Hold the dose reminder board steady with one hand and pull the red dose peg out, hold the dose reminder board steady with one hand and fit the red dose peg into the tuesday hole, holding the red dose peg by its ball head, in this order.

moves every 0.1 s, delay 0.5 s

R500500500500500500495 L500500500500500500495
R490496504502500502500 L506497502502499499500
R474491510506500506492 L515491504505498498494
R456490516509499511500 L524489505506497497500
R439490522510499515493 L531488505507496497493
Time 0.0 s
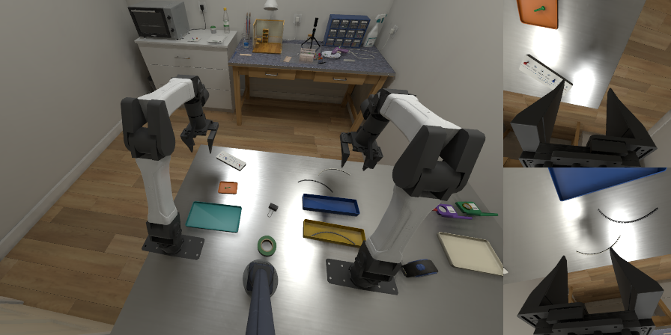C551 R596633360499600498401499515075 L450635382501600499401501515075

R429495524509499518500 L536489505508495497500
R424501525507499519492 L538492506508494497493
R424506523505500520500 L537498505506493498500
R424510521503500520493 L534506505505493500494
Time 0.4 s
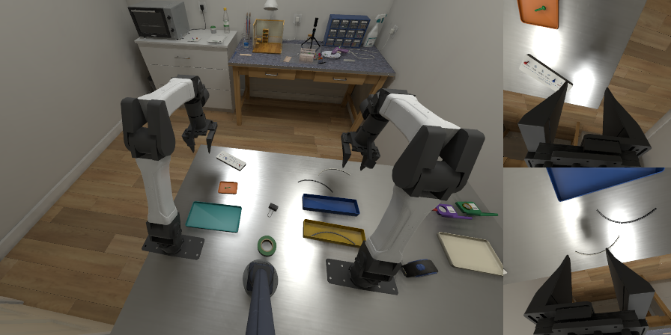C551 R594633360497600499401498515062 L451635382501600499401501514064

R425512521503500521500 L532512503503492502500
R424511521504501521492 L530516501502492502493
R424510521505501521500 L529519500501492502500
R422511521506501521493 L529523499501492502494
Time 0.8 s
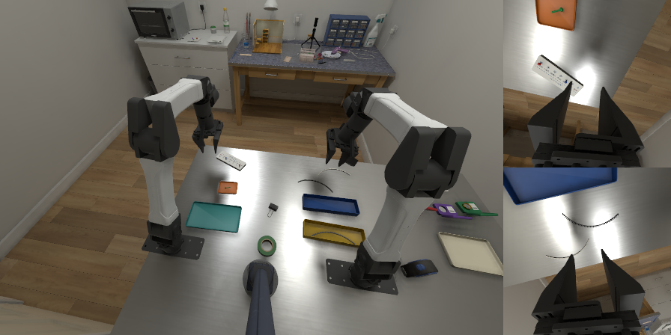C551 R575632364484599504402483510047 L460635381502600501401501512050

R422514520505500521500 L528525499501493502500
R423517520505500520492 L527527499502493501494
R423518521505500520500 L525528500503493501500
R423518521505500520493 L522530501503493501497
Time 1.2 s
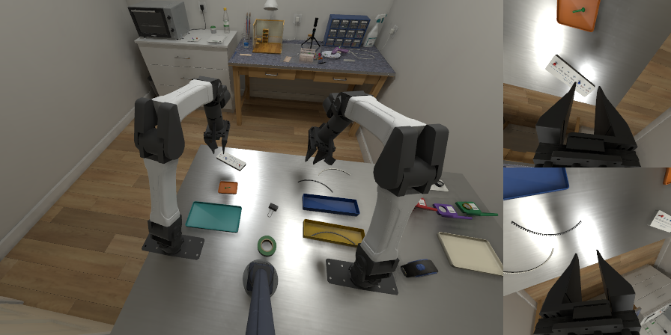C551 R555635369467594507406467507032 L470636381502600505400501508037

R423519521505499521500 L519529503503493501500
R425522520505499521497 L515527504
R430525518505499521500 L510523504
R435528517505499519495
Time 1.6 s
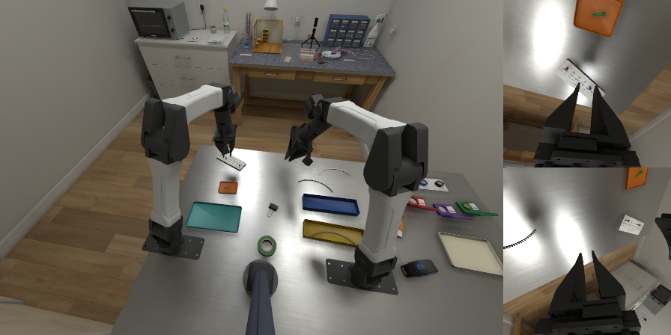C551 R534637373452587511413451502017 L478640380501600506400501504025

R444528516505499518500
R454527514504500515500 L501510501500498501500
R468521511503500512500
L500510499
